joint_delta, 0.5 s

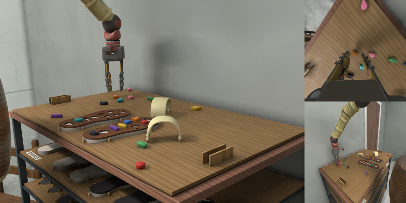R joints -3 37 43 52 0 48 -35, 732 33 67, 0 0 -100, 61 -79 0, 38. Torso joints 347. Base. Camera -279 -1153 369, 71 67 -24, 68 -73 -3

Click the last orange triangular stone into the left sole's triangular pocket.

R501524502490499485484481 B500500500
